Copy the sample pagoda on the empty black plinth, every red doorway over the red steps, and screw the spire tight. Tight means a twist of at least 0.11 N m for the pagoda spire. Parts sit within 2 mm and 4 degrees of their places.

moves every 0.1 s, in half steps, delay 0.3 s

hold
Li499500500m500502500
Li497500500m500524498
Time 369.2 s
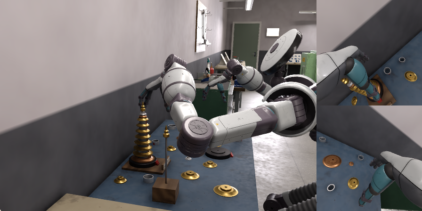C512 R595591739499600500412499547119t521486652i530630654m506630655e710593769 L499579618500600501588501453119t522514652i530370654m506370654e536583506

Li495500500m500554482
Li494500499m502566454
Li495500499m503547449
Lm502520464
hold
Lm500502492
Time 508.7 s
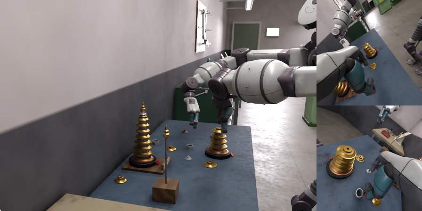C512 R549616650501600496494496400029t524524634i525593635m509554593e634523736 L571588549500600503485503401031t523477635i524406637m509446593e633520436

R390540548503528503500e462536453
R392544548501528504500e458542444
R394542547501528504500e457542438
R400542546503526503500e455544428
R416544538503522503500e459544427
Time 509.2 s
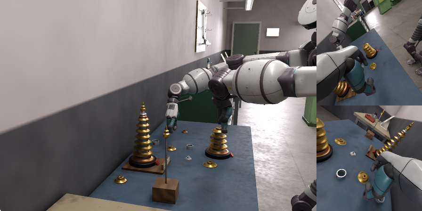C512 R517628664500600496466496406029t524524634i525593635m509554593e622536722 L571588549500600503485503401031t523477635i524406637m509446593e632520436

R435534527503518503500e467536436
R461530517503512503500
R485522506
R495510503
hold
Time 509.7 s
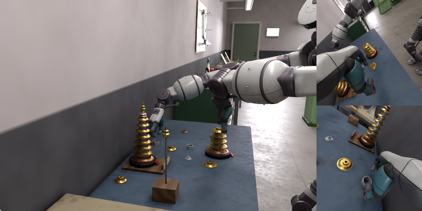C512 R498637673499600496450496413029t524524634i525593635m509554593e613545706 L571588549500600503485503401031t523477635i524406637m509446593e632520436

hold
hold
R500504498
R500510498
R501518498
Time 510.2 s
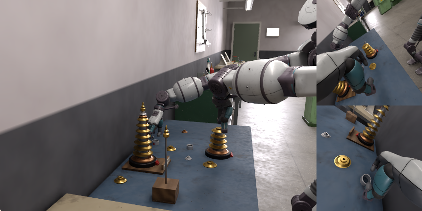C512 R497639674498600497449496414029t524524634i525593635m509554593e612548703 L571588549500600503485503401031t523477635i524406637m509446593e633520436

R502524500
R500528500
R500526500
R500524498
R500518500
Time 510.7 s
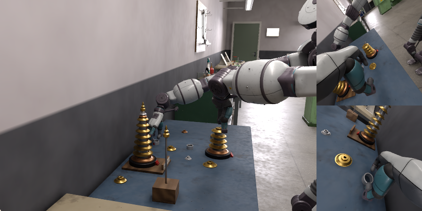C512 R497644673498600497449496414029t524524634i525593635m509554593e612551700 L571588549500600503485503401031t523477635i524406637m509446593e632520436

R500512500
R500506500
hold
hold
hold
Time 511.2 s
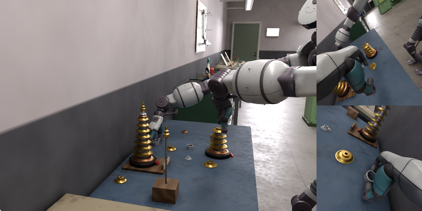C512 R497649673498600497449496414029t524524634i525593635m509554593e611554698 L571588549500600503485503401031t523477635i524406637m509446593e632520436

Rt500503500i500496500
Rt500505500i500495500
Ri500495500
Rt500504500i500495500
Rt500503500i500495500
Rt500500499i500499499
Rt501502498i501497498m500500497
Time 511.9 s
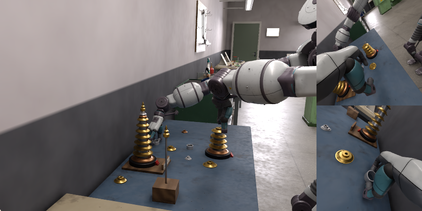C512 R497649673498600497449496414023t524528634i525588635m509554593e611554698 L571588549500600503485503401031t523477635i524406637m509446593e632520436

Rt501506498i501495498m500499496
hold
Rt500506498i501493498m500500496
Rt500507498m500500496
Ri501493498m500500496
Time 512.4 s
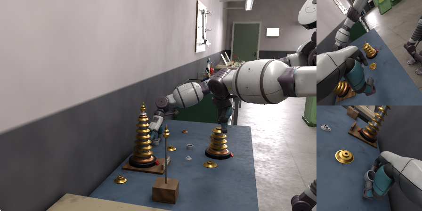C512 R497649673498600497449496414021t524529633i525586635m509554590e611554698 L571588549500600503485503401031t523477635i524406637m509446593e632520436

Rm500500496
R500498500
R500492500m500500496
R502478500500498500500
R505462497500494500500m500501497e501468522
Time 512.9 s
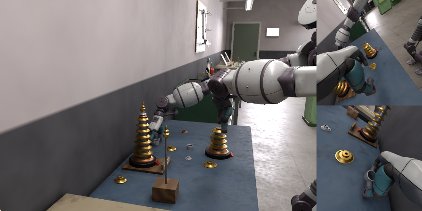C512 R497649673498600497449496414020t524530633i525586635m509554584e611554698 L571588549500600503485503401031t523477635i524406637m509446593e633520436

R515442492500484500500
R529424485500472498500
R544410476500460498500
R554400467500450498500e506438534
R561394463500442498500e502434524
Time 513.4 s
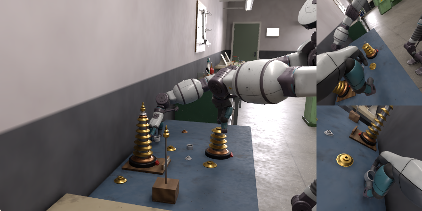C512 R498641672498600497454496411020t524530633i525586635m509555580e612548703 L571588549500600503485503401031t523477635i524406637m509446593e633520436

R565392460500440498500e500438516
R568402458499440496500e498448511
R574416456499438496500e497454507
R587442449499438494500e501466506
R596462443499440496500e504472507
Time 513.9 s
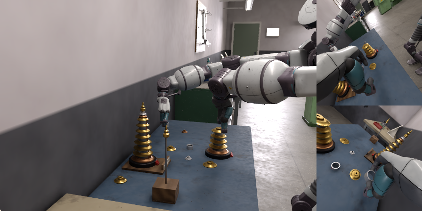C512 R514612663498600497503497400020t524530633i525586635m509555579e615529713 L571588549500600503485503401031t523477635i524406637m509446593e632520436

R604484437501440496500e503484505
R610494434501438496500e500490502
R612498433499438496500e498492499
R614500433499438496500e494492493
R612502433501440496500e491492486
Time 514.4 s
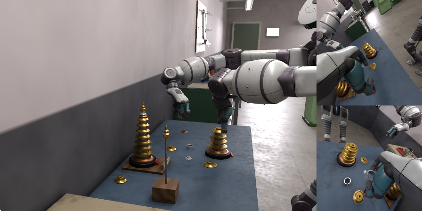C512 R539601648500600498555498416020t524530633i525586635m509555579e617522716 L571588549500600503485503401031t523477635i524406637m509446593e632520436

R610502434501442496500e485494481
R595502441499448496500e485496479
R577510453499458496500e485502479
R550510470499472496500
R527512483499486496500
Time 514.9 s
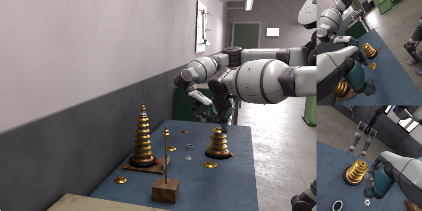C512 R565601633501600499588498452020t524530633i525586635m509555579e616520715 L571588549500600503485503401031t523477635i524406637m509446593e632520436

R509508494500494498500
hold
hold
hold
hold
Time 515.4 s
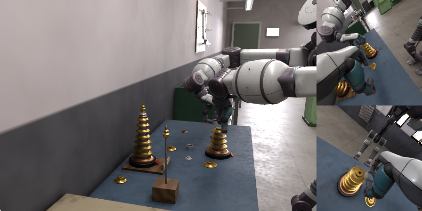C512 R578604625503600499596497474020t524530633i525586635m509555579e613521712 L571588549500600503485503401031t523477635i524406637m509446593e632520436

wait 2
R502498500500496500500
R504494499500490500500
R508492498500476500500
R514494497500460500500e483488473
R519498495502446500500e477484462
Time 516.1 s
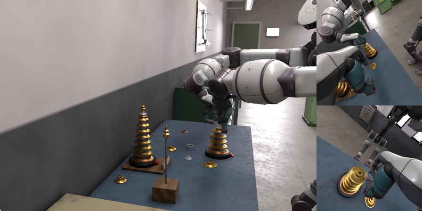C512 R578603625503600499597496477020t524530633i525586635m509555579e613521711 L571588549500600503485503401031t523477635i524406637m509446593e633520436

R521498495502436500500e476484460
R523500495502432500500t501506499i501492498m500501499e479488462
R523500495500432500500e482486465
R521502495502440500500e485486471
R518506496502452500500e485474471
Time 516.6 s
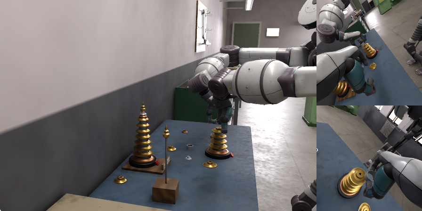C512 R583602625503600501597497526020t524530633i525586635m509555579e608518703 L571588549500600503485503401031t523477635i524406637m509446593e632520436

R510504498502470500500e488464474
R506504499502484500500e494468485
hold
R500500500500498500500
hold
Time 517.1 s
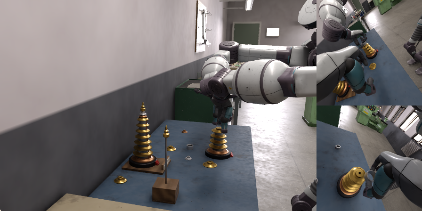C512 R586603624503600502581496559021t524529634i525586635m509556578e605512697 L571588549500600503485503401031t523477635i524406637m509446593e632520436

R500500500
hold
hold
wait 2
R499500502500504500500
R499502504500508500500
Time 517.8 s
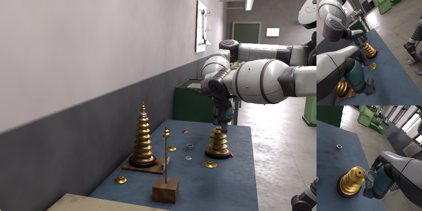C512 R587603624503600502580496560021t524529634i525586635m509556578e605511696 L571588549500600503485503401031t523477635i524406637m509446593e632520436

R498504509500516500500
R497506513500524500500e509502521
R496506517498530500500e512504526
R494506520500534500500e515508531
R494506520500536500500e518510533
R494510520500534500500e517512531
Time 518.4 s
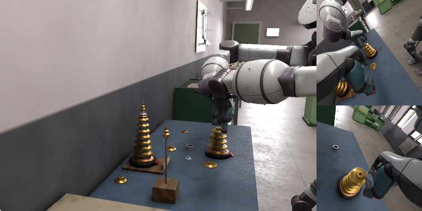C512 R586605626503600502588496548021t524529634i525586635m509556578e607512700 L571588549500600503485503401031t523477635i524406637m509446593e633520436

R494508520500530500500e517510531
R496510517498524500500e514508525
R495512513498516500500
R496512509500510500500
R499514506
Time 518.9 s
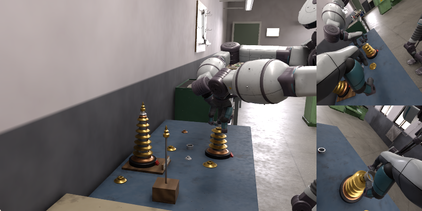C512 R585607631503600501598496520021t524529634i525586635m509556578e611515708 L571588549500600503485503401031t523477635i524406637m509446593e633520436

R501518504
R500518500
R500514500
R500510500
R500506500
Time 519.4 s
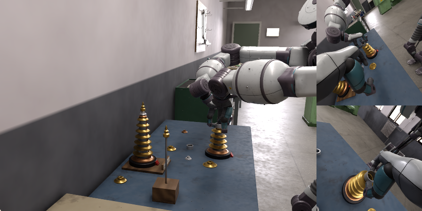C512 R584610633503600501599496514021t524529634i525586635m509556578e612517709 L571588549500600503485503401031t523477635i524406637m509446593e633520436

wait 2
R500502500t500503499i500496499
Rt499500500i500499500
Rt500499500i500501500
hold
Rt500499500i500501500
Rt500498500i500501500
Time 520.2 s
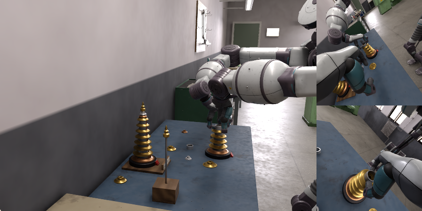C512 R584612633503600501599497514022t524529634i525587635m509556578e611519709 L571588549500600503485503401031t523477635i524406637m509446593e632520436

Rt500494501i499505500m500500501
Rt500494501i499506500m500499506
Rt500497500i500504500m500498509
Rt500500499i500501500m500498509
Rm500500507
Rm500501505
R500498500500506500500
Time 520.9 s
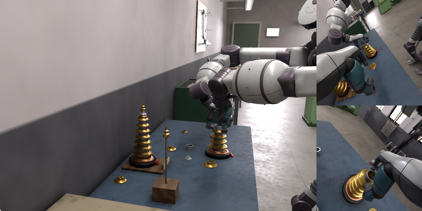C512 R584612633503600501599497514031t524522634i525593635m509554586e611519709 L571588549500600503485503401031t523477635i524406637m509446593e633520436

R500496500500514500500m500500502
R498496500500528500500e512498518
R498496500500542500500
R498498500498552500500e528504541
R500502502498560500500
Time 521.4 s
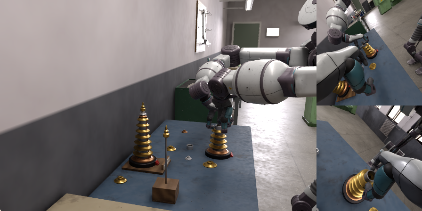C512 R584612633503600501600497507030t524523633i524593635m509554592e613519711 L571588549500600503485503401031t523477635i524406637m509446593e633520436

R498500500498562500500e536506549
R500498500498564500500
R500500502498564500500e545502553
R499500502498564500500
R499500502498564500500e549498550
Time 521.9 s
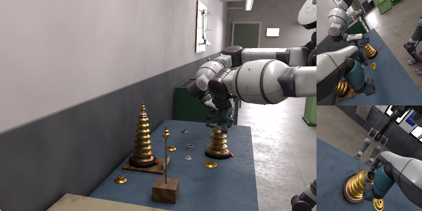C512 R584612633503600499593497462030t524523633i524593635m509554593e619520719 L571588549500600503485503401031t523477635i524406637m509446593e633520436

R500500502498564500500
R500500502498564500500e553492549
R502500501496564501500
R500498502496564501500e551482544
R500498502498564500500
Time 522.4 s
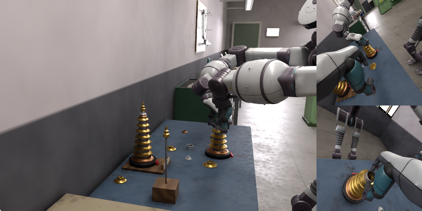C512 R583612633502600498552498414030t524523633i524593635m509554593e633519734 L571588549500600503485503401031t523477635i524406637m509446593e633520436

R500500502499562502500
R500500502499562502500e531448519
R502500501499560502500e521440510
R500498500500554502500e513448505
R504500499500542500500
